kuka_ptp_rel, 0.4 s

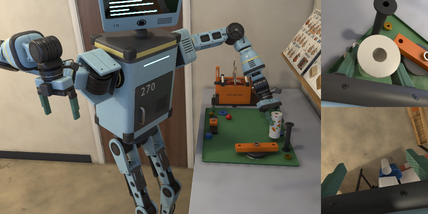R joints 71 138 -40 128 -54 98 -102, 127 -498 1234, 0 1 -100, 97 26 1, 110. L joints -58 126 17 92 -115 -12 36, 524 408 902, 60 -36 -71, -50 -86 1, 52. Torso joints 506. Base. Camera 926 -921 1627, -60 68 -43, 77 64 -7

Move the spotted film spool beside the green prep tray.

R: PTP_REL {A1 -0.14, A2 -0.15, A3 0.02, A4 -0.11, A5 -0.06, A6 -0.04, A7 0.04}
L: PTP_REL {A1 19.23, A2 -11.39, A3 -14.49, A4 14.24, A5 -3.80, A6 5.01, A7 -5.22}
L: GRIP(40.0)
